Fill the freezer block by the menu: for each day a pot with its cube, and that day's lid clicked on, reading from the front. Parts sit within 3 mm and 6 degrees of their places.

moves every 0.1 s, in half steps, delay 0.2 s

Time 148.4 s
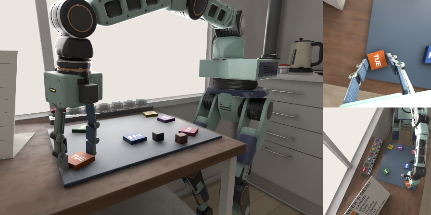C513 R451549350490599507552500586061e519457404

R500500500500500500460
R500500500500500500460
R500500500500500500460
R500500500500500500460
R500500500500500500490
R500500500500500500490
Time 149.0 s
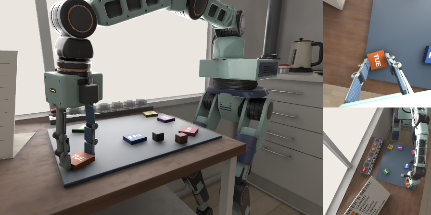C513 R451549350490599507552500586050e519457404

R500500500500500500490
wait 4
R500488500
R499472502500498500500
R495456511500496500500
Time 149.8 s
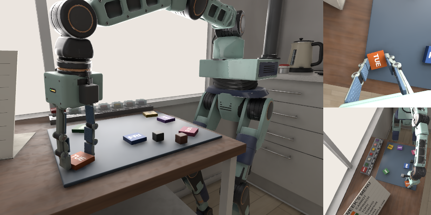C513 R451548350490599507552500585050e519456404

R489450526500492500500
R478452552500484500500
R467458579500476500500
R457474597501470498500
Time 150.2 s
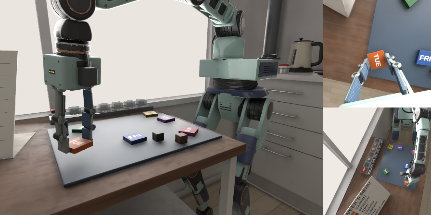C513 R448538356489599506545500589050e520443406

R451488610501466498500
R452498612501464498500
R449498615500464500500
R450500613500464500500e468468556
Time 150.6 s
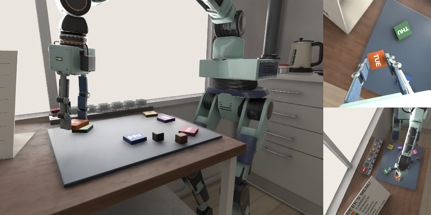C513 R438535379488599502522500598050e515428417

R449500615500464500500e464476561
R451500612502466501500
R450498613502464501500
R451500612500464500500
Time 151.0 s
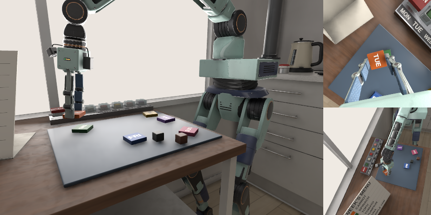C513 R427535405488599499494500600050e507422431

R451500612500464500500
R450500613500464500500
R450500613500466500500
R455502601500470500500
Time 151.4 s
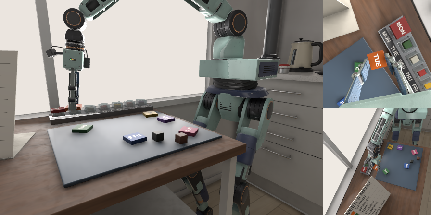C513 R416535430488599496467499594050e499422448

R465506578500474500500
R475510554500482500500
R486510533500490500500
R495508513
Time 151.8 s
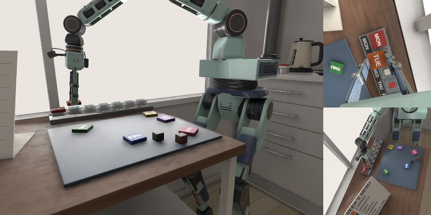C513 R408536448490599494449500586050e493426461

R498504504
hold
R500502500
hold
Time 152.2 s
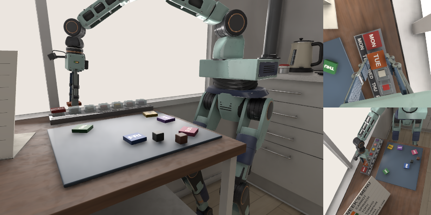C513 R408537450490599494448500585050e492427462

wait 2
R504506500502498510500
R507510499504498517500
R507508499503500512500
R503508499
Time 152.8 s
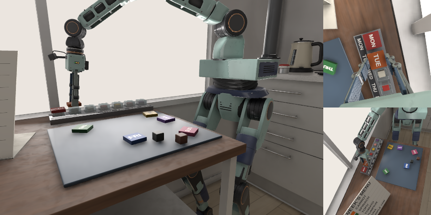C513 R408539450485599495447497585050e494424461

R496506500
R491502501499500497500
R493502501497500492500
R496508500495500485500
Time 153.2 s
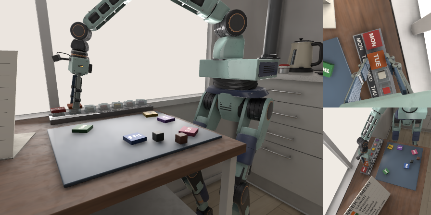C513 R408540450482598496448494585050e494424460

R500512500
R504512502
R504506500
R502504501
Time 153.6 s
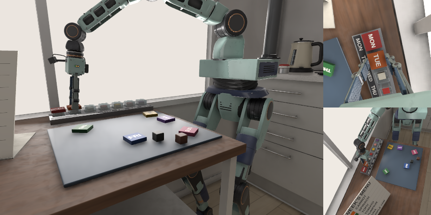C513 R407542450489599494447500585050e491429462

hold
hold
R500510500
R500518500
R500524500
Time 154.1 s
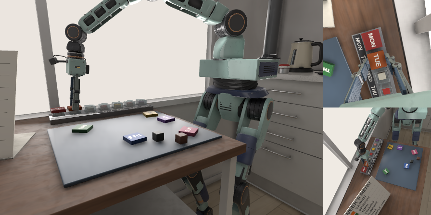C513 R408542450489599494447499585050e491429462

R500528500
hold
hold
R502512501
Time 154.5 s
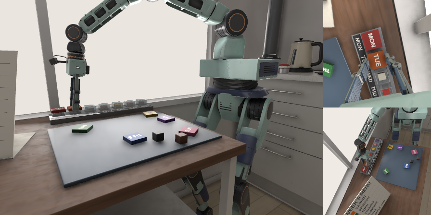C513 R408542450488599494447499585050e491430462

R502502501
R502498501
R502498501501500498511
hold
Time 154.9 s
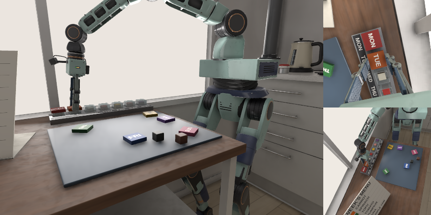C513 R408542450489599494447499585050e491429462

hold
R500500500
hold
hold
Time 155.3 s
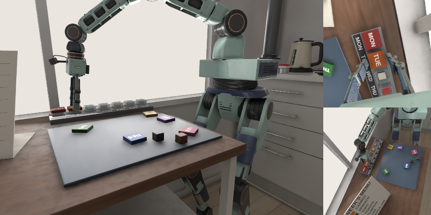C513 R408542450489599494447499585061e491429462

R500490500
R500480500
R509474499500506500500
R522476500500514500500
R548484501499530502500
R576492500498548504500
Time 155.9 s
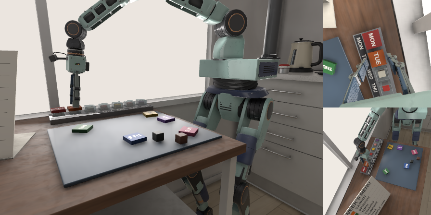C513 R409538450489599495450499587061e493424461

R603496498498564504500
R622498499498576504500
R632500501501580503500
R634500502503582503500
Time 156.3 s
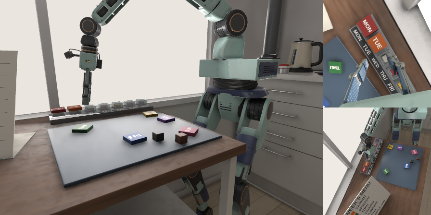C513 R428536450484599498488500599061e506407453

R627502502504580502500
R630504501504582502500
R626510501504580502500
R622516499506578502500
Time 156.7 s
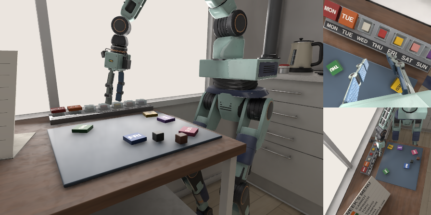C513 R457536450483598509549501587061e524398438

R604518501506568500500
R582518500504554500500
R551514502503534499500
R528510501501518498500
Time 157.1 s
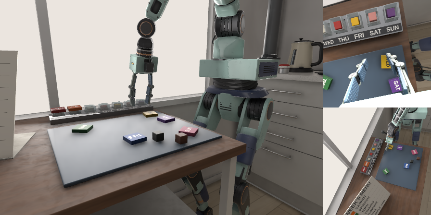C513 R482539450488597519587501549061e537399424

R512506498501506498500
hold
hold
hold
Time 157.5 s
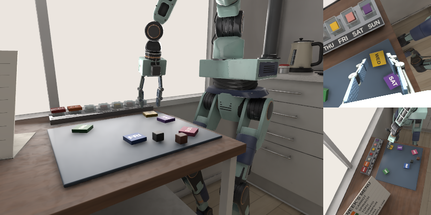C513 R487541450491597521593501537061e539400421

R498510499
R499520497
R499528497
R500532500
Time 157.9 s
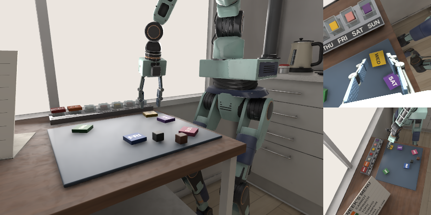C513 R487543449491597521593500537061e537401421

R500528500
R500520500
hold
hold
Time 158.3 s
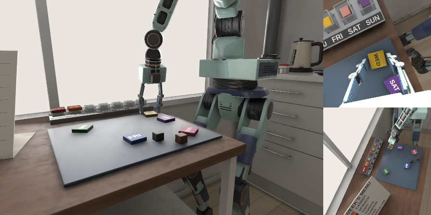C513 R487549449491597521593500537061e533405420

hold
R500500500501500498460
R500500500501500498460
R500500500500500500460
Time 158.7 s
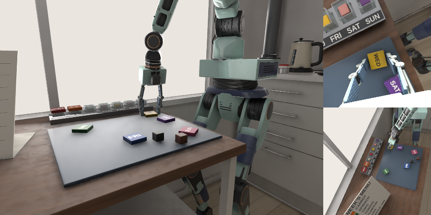C513 R487550449492597521593500537059e533405420

R500500500500500500460
R500500500500500500490
R500500500500500500490
R500500500500500500490
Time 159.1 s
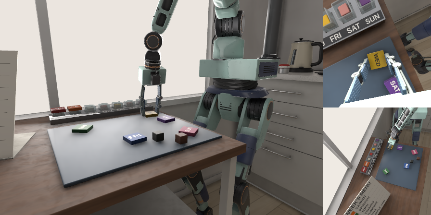C513 R487550449492597521593500537050e533405420

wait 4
R500488500
R498474499
R488458502500492500500
R472448504500478500500
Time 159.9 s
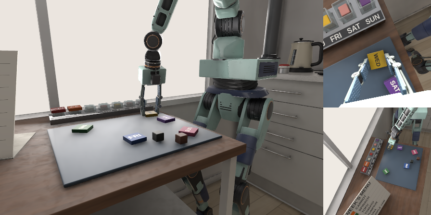C513 R487548449492597521593499537050e535403420

R445448507500456500500
R417456511500438500500
R399476514500424500500
R385490514500412500500
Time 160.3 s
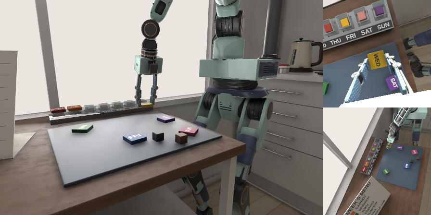C513 R478537450487597518581500559050e535396429

R379496514498408499500
R376498515497406501500
R378500516497408501500
R379500514497408501500
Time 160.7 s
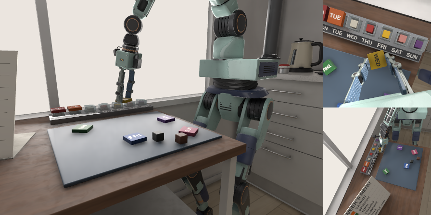C513 R453534454479598508527498596050e518397449

R391504512497418501500
R408506511497432503500
R439510507497454503500
R466510503497474501500
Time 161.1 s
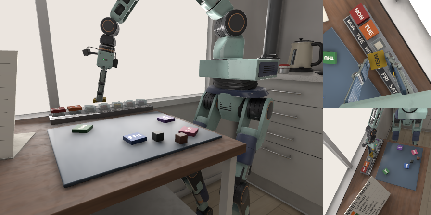C513 R428535457479598494464498593050e503407470

R487508499
R496506498
R501506498500500500500
hold
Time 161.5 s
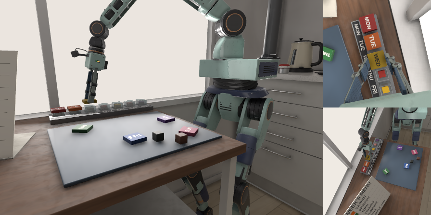C513 R421536458480597489448499585050e500411474

hold
hold
R504506500502500510500
R507512499504500517500
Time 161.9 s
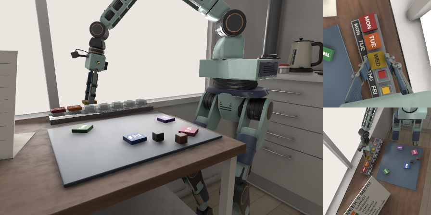C513 R421537458480597489448499585050e500411474

R508512497
R502508501501500503500
R495506502
R493502501
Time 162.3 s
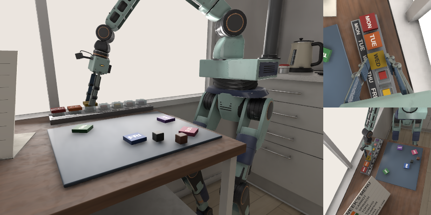C513 R422539458473596491448494585050e501409473

R493502501497500492500
R495506502495500485500
R499512502e487520501
R503514499499500497500
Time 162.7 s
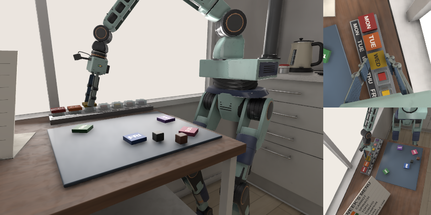C513 R421540459479597489448498585050e499412475

hold
hold
hold
R501510498
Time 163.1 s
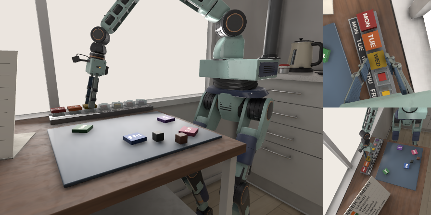C513 R421542458479597489448499585050e498413474

R501518498
R501524498
R501528498
hold
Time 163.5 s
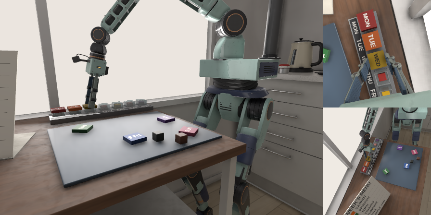C513 R421542458479597489448499585050e498414474

hold
R501512498
R500502500
R500498500
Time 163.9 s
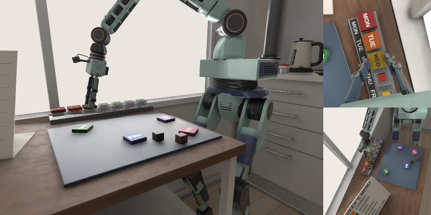C513 R421542458479597489448499585050e498414474

R500498500501500498511
hold
hold
R500500500
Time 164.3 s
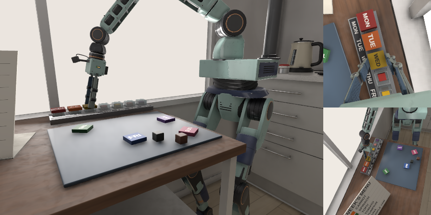C513 R421542458480597489448499585061e498414474

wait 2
R500492500
R501482498500502500500
R502474490500510500500
R505476478501522498500
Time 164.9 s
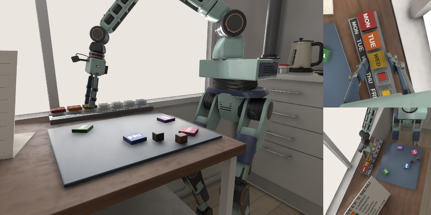C513 R421540458480597489448499585061e499412473

R508486460502546494500
R513498443503566493500
R517502425502584490500
R517500418502594490500
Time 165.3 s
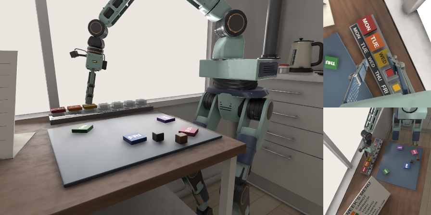C513 R423536450481598496478500598061e502411459

R515498417499598491500
R516500416498600490500
R517504418495600491500
R518506416494602493500
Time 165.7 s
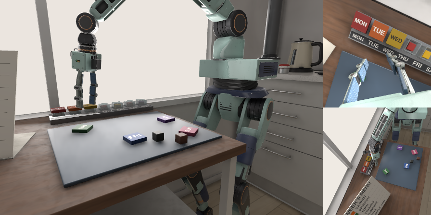C513 R427536432490599506549500587061e506418436

R516512420493598495500
R516520422491596496500
R515522435490582498500
R513520449492566499500
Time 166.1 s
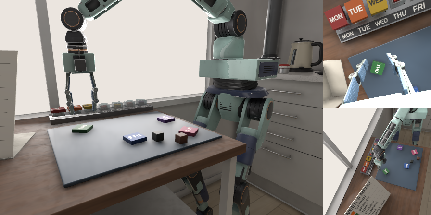C513 R430539413499600504596500529061e508429425

R507514468496542500500
R503508482497522501500
hold
hold
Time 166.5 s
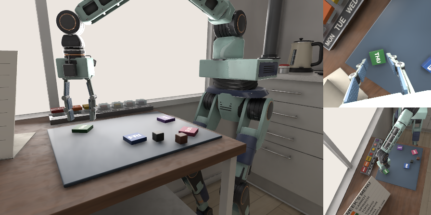C513 R432542405500600501600500494061e509433421

R500500500
hold
hold
R500510500
R500520500500502500500
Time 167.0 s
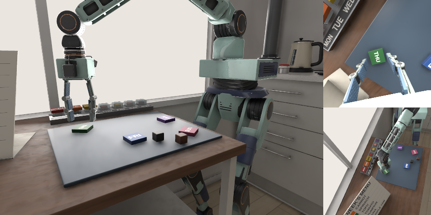C513 R432542405500600500600500494061e509432421

R500528500
R500530500
R500528500
R500518500
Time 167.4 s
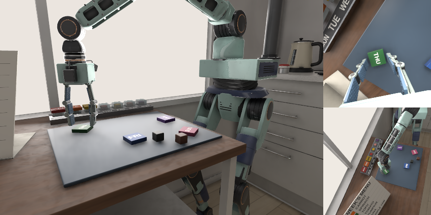C513 R433547405500600500600500493061e508436421

R500508500
hold
hold
R500500500500500500460
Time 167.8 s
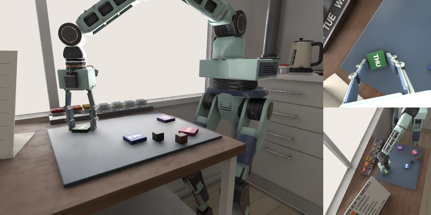C513 R432550405500600500600500493061e507437421

R500500500500500500460
R500500500500500500460
R500500500500500500460
R500500500500500500490
R500500500500500500490
